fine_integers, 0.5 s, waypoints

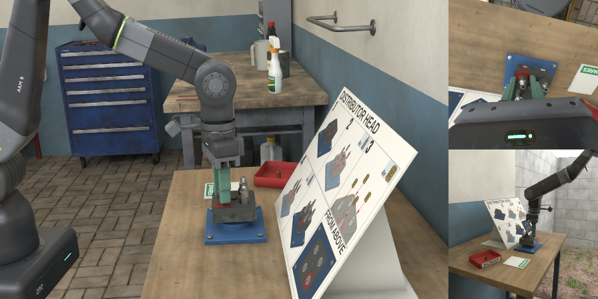R 551 16 85, 0 0 -100, -42 91 0, 28. Base. Camera 713 -873 475, -16 94 -31, 99 15 -5
55101,1596,8518,-6713,30675,-11,2803,0,0,0

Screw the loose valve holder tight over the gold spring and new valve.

55008,1518,8339,-13428,28317,-31,2803,-21,3,0
